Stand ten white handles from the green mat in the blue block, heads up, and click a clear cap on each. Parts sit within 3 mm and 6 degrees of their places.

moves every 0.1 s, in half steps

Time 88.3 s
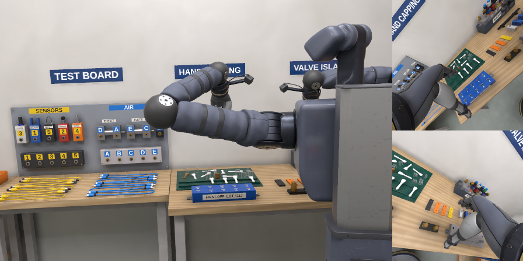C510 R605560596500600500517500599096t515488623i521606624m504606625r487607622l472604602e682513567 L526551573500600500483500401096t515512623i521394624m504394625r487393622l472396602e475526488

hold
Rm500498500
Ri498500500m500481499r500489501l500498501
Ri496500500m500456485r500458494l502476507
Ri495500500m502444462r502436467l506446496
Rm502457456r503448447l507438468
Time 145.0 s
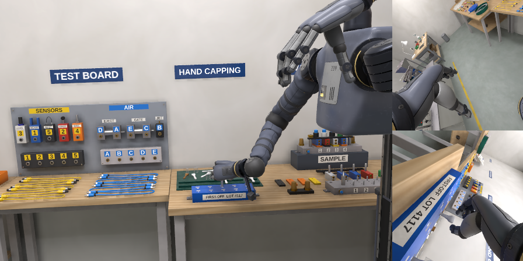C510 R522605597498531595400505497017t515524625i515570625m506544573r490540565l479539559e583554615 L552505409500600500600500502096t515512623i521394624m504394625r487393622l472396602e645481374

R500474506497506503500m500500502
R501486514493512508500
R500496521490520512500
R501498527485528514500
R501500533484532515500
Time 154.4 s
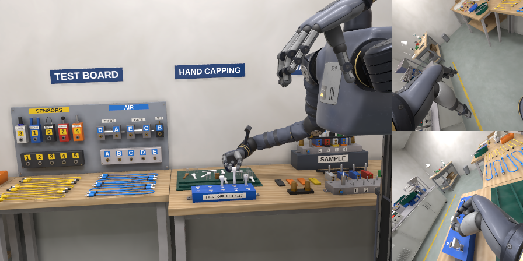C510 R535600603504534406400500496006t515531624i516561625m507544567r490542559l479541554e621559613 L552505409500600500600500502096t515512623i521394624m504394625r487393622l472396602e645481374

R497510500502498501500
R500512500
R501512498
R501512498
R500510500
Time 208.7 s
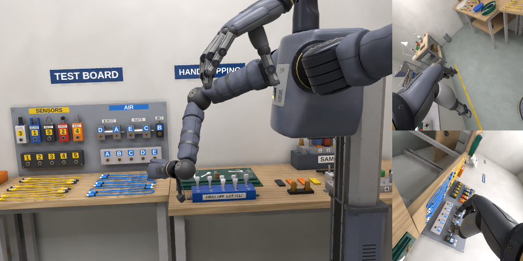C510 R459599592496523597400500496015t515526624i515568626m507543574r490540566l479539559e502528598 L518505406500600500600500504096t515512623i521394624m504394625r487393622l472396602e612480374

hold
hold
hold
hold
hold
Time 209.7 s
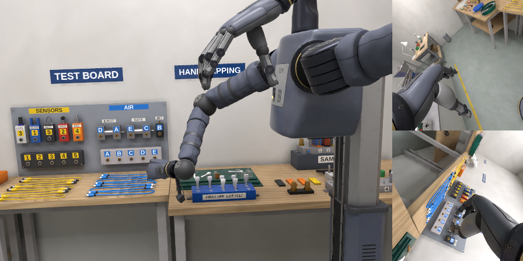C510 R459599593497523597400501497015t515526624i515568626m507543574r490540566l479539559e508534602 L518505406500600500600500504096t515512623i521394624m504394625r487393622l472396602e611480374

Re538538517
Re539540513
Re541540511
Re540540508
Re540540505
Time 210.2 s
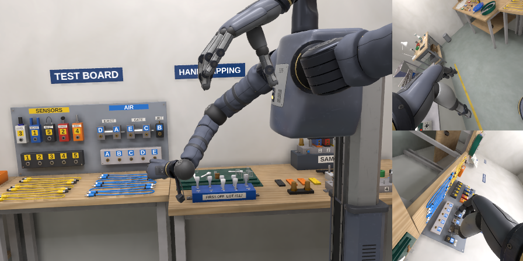C510 R459599593497523597400501497015t515526624i515568626m507543574r490540566l479539559e519544606 L518505406500600500600500504096t515512623i521394624m504394625r487393622l472396602e611480374

Re541540501
Re541540498
Re542540494
R503500505496498499500t500501500i500499500e540528503
R510498519487498500500
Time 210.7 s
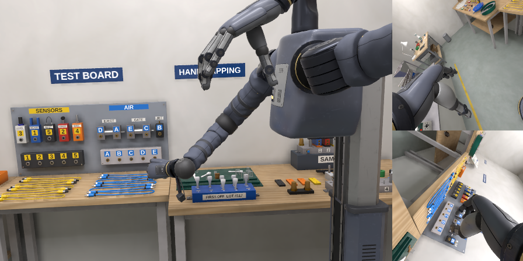C510 R460599593497525597400501496014t515526624i515568626m507543574r490540566l479539559e530554606 L518505406500600500600500504096t515512623i521394624m504394625r487393622l472396602e611480374

R514496536477498499500
R521498549467498498500
R526500562461498496500
R532502573461498496500
R536506581461496496500
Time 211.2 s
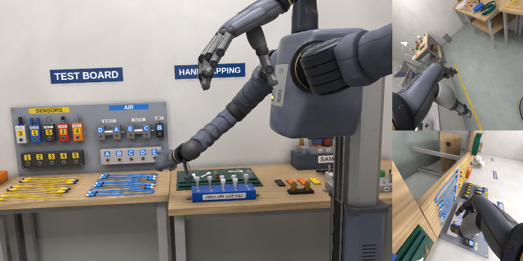C510 R466600608496553584400502494013t515527624i515567626m507543574r490540566l479539559e542543622 L518505406500600500600500504096t515512623i521394624m504394625r487393622l472396602e611480374

R539510586460496497500
R540510592460498497500
R541512596459498496500
R543516597459496496500
R544518599461496496500
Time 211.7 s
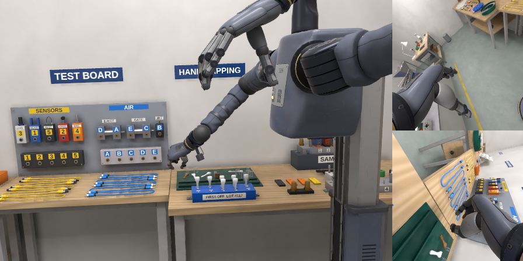C510 R477605633496580560401502490013t515527624i515567626m507543574r490540566l479539559e557516636 L518505406500600500600500504096t515512623i521394624m504394625r487393622l472396602e611480374

R542518599461498496500
R541518596459498496500
R540520592459496496500
R536520587460496497500
R530518579460496497500
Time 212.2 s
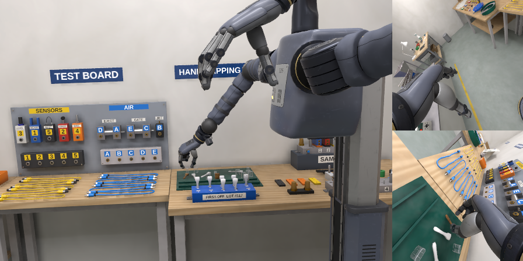C510 R488610656498596527401501487013t515527624i515567626m507543574r490540566l479539559e562502638 L518505406500600500600500504096t515512623i521394624m504394625r487393622l472396602e611480374

R526520567460496497500
R526522556461496496500
R521522547469498497500e495558493
R514516530479498497500
R510510513
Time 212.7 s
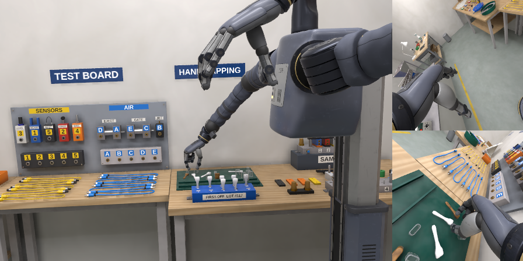C510 R493615667500600500401500484013t515527624i515567626m507543574r490540566l479539559e561513637 L518505407500600500600500504096t515512623i521394624m504394625r487393622l472396602e611480374

R500500503
hold
hold
R500516500
R503530500
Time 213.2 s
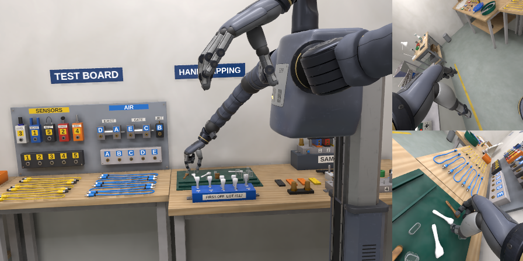C510 R493617668500600500401500484013t515527624i515567626m507543574r490540566l479539559e561515637 L518505406500600500600500504096t515512623i521394624m504394625r487393622l472396602e611480374

R501534498
R500524500
R498518499
R500510500
R500504500
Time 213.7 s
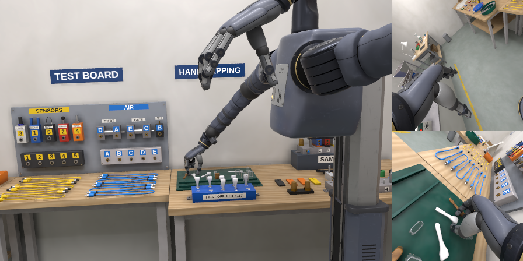C510 R493622667500600500401500484013t515527624i515567626m507543574r490540566l479539559e560521635 L518505406500600500600500504096t515512623i521394624m504394625r487393622l472396602e611480374

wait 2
Rt500504500i500496500
Rt500505500i500495500
Rt500505500i500494500
Rt500505500i501493500
Rt500504500i501492499
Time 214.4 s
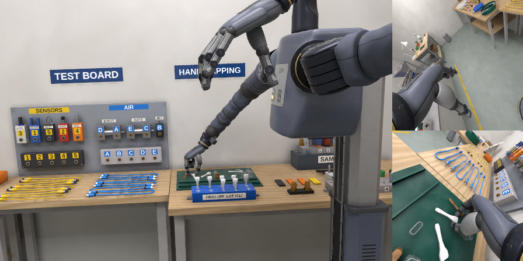C510 R493622667499600500401499484007t515532625i515564626m507543574r490540566l479539559e559521635 L518505406500600500600500504096t515512623i521394624m504394625r487393622l472396602e611480374

Rt500505500i501491499
Rt500503499i501493498
Rt501507498i502489497m500500498r500500498l500500499
Rt501511496i502485495m500500497r500500497l501500497
Rt501512496m500500497
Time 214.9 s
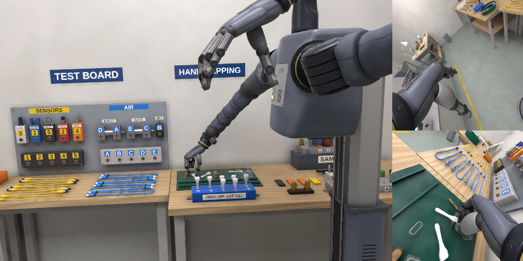C510 R493622667499600500401499484005t515533625i515562626m507544572r490540565l479539558e559521635 L518505406500600500600500504096t515512623i521394624m504394625r487393622l472396602e611480374

R503504500t501513496i502485495m500500497r500500497l501501497
Rm500500497r500500497l501500497
Rm500500497e492494501
Rt501512496m500500497r500500497l500500498
Re486490501
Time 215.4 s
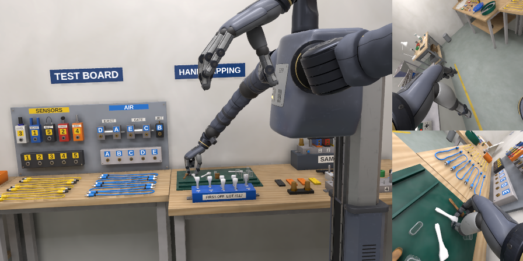C510 R493622667499600500401499484004t515533624i515561626m507544568r491540560l479539554e558520635 L518505406500600500600500504096t515512623i521394624m504394625r487393622l472396602e611480374

Rm500500497r500500497l500501498
Re484490500
Ri502486496m500500497r499501498l500501498
Re484492500
hold
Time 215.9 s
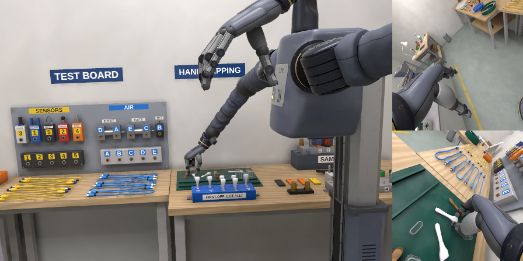C510 R493622667499600500401499484005t515533624i515561626m507544564r490541557l479540552e555518636 L518505406500600500600500504096t515512623i521394624m504394625r487393622l472396602e611480374

Rm500501498r500501499l500501499e486492498
hold
Re486494498
Rr500502499
Re483496498
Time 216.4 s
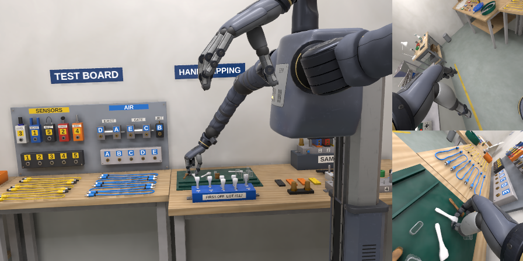C510 R493622667499600500401499484005t515533624i515561626m507545562r490542556l478541551e552516635 L518505406500600500600500504096t515512623i521394624m504394625r487393622l472396602e611480374

hold
R502498501e487490500
R503484500
R501468496506502500500
R504460480517502499500
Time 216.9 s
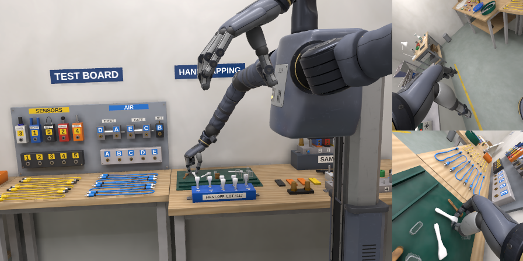C510 R493619667500600502401500485005t515533624i515561626m507545562r490543556l478541551e553511636 L517505407500600500600500504096t515512623i521394624m504394625r487393622l472396602e611481374

R503456463528502501500
R503458447534502503500
R503460442536502504500
R500464442533502505500
R501468443530500502500e518474500 Le500500500
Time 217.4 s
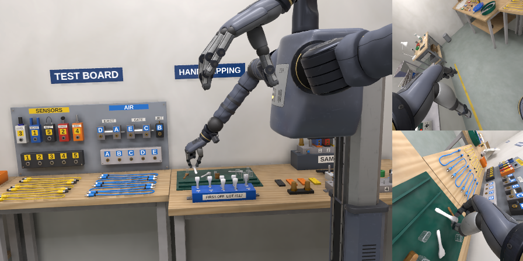C510 R494608656498595531401502487005t515533624i515561626m507545562r490543556l478541551e569500638 L518505406500600500600500504096t515512623i521394624m504394625r487393622l472396602e611480374

R501468435531500503500
R505466420536502504500
R504462409539502504500
R506462405540502503500
R505464402540504503500
